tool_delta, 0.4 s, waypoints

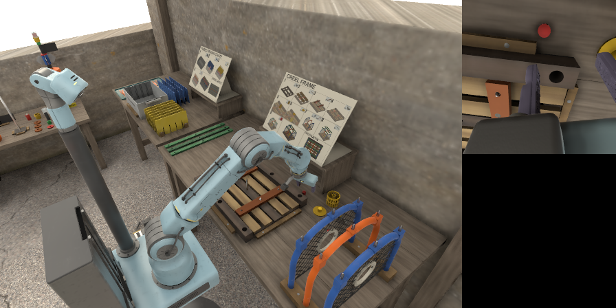R 242 866 908, 17 96 21, 78 0 -62, 58. Base. Camera 950, -5 60 80, 100 8 0

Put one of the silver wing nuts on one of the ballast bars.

R483664495506517483500
